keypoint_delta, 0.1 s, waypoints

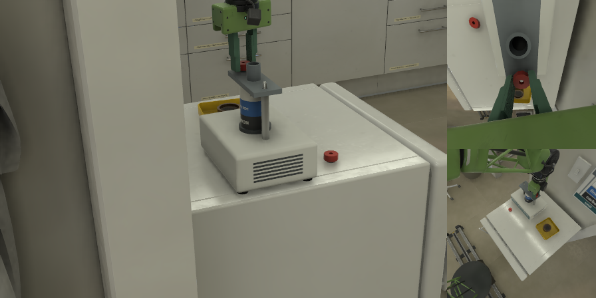R 22 438 1335, 0 100 0, -86 0 -50, 27. Base. Camera 627, -2 42 91, 100 4 0

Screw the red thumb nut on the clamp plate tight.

R499499500498500478505500524 B500500500
